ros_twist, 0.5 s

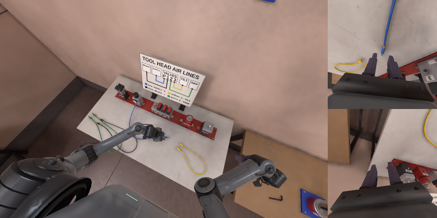R 425 -426 166, 35 22 -91, -53 85 0, 32. L 346 95 67, 18 -36 -91, 89 45 0, 31. Base. Camera 214 25 949, 37 17 -91, 42 -91 0

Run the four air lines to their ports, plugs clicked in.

right_twist: {linear: {x: 0.000, y: 0.000, z: 0.000}, angular: {x: 0.00, y: 0.00, z: 0.00}}
right_gripper: {position: 0.032}
left_twist: {linear: {x: 0.016, y: -0.031, z: -0.074}, angular: {x: 0.00, y: 0.00, z: -0.02}}
left_gripper: {position: 0.031}
cmd_vel: {linear: {x: 0.000, y: 0.000}, angular: {z: 0.000}}
